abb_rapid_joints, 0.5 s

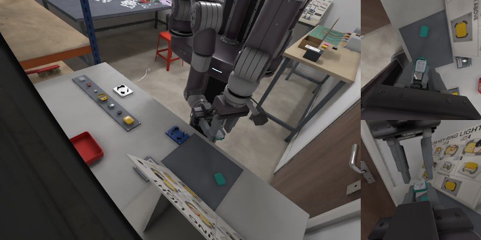R joints -52 43 67 70 -5 -90 0, 353 222 977, 54 84 0, 84 -54 0, 32. L joints 7 14 23 120 0 23 -130, 357 227 1019, -1 0 -100, 84 -54 0, 40. Torso joints 796. Base. Camera 752 311 1414, -60 -36 -72, -63 77 14
T_ROB_R: MoveAbsJ [-52.4,43.1,66.9,70.0,-4.8,-90.1,0.1], vmax, fine, tool0;
T_ROB_R: g_MoveTo 31.6;
T_ROB_L: MoveAbsJ [7.2,14.4,22.6,120.3,0.1,22.9,-130.2], vmax, fine, tool0;
T_ROB_L: g_MoveTo 39.6;
Set_torso [796.3];
Set_base [0.0,0.0,0.0];

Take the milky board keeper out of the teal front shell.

T_ROB_R: g_MoveTo 0.0;
T_ROB_L: MoveAbsJ [7.3,15.8,23.3,119.7,0.7,22.1,-130.8], vmax, fine, tool0;
T_ROB_L: g_MoveTo 33.6;
Set_base [-0.1,0.0,0.0];
